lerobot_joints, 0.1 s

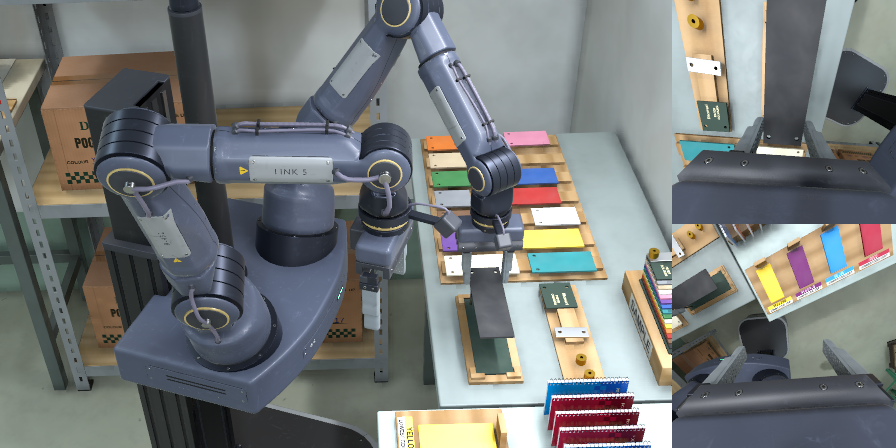R joints -19 0 -4 97 -19 89 17, 358 -227 313, 0 0 -100, 0 -100 0, 110. L joints -9 34 9 105 -31 52 -31, 438 114 86, 0 0 -100, -94 -35 0, 57. Torso joints 490. Base. Camera 651 -1148 1170, -29 74 -61, 94 34 -4
{"right_j1.pos": -19.5, "right_j2.pos": -0.3, "right_j3.pos": -3.9, "right_j4.pos": 97.4, "right_j5.pos": -19.3, "right_j6.pos": 88.6, "right_j7.pos": 17.1, "right_grip.pos": 100, "left_j1.pos": -9.4, "left_j2.pos": 33.8, "left_j3.pos": 8.9, "left_j4.pos": 105.2, "left_j5.pos": -31.0, "left_j6.pos": 52.0, "left_j7.pos": -31.0, "left_grip.pos": 52, "t1.pos": 490.2, "forward.pos": 0.0, "left.pos": 0.0, "turn_left.pos": 0.0}

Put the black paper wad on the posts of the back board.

{"right_j1.pos": -19.5, "right_j2.pos": -0.3, "right_j3.pos": -3.9, "right_j4.pos": 97.4, "right_j5.pos": -19.3, "right_j6.pos": 88.6, "right_j7.pos": 17.1, "right_grip.pos": 100, "left_j1.pos": -9.2, "left_j2.pos": 34.0, "left_j3.pos": 8.8, "left_j4.pos": 105.1, "left_j5.pos": -31.1, "left_j6.pos": 51.7, "left_j7.pos": -31.1, "left_grip.pos": 42, "t1.pos": 490.2, "forward.pos": 0.0, "left.pos": 0.0, "turn_left.pos": 0.0}
